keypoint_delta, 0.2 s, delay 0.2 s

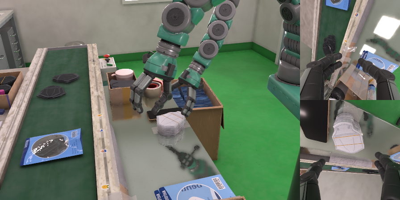R 76 522 981, -55 76 -35, 57 5 -82, 122, tips 0 -70 146, 12 68 147, -12 69 147. L -18 369 680, -36 90 -23, 77 43 48, 38, tips 0 28 145, 12 -27 146, -12 -27 147. Camera 604, -1 45 89, 100 3 0

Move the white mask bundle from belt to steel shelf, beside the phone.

R505467504498501503504500496t500500500i500500500m500499500 L500500500503502502497498498t500501501m500499500
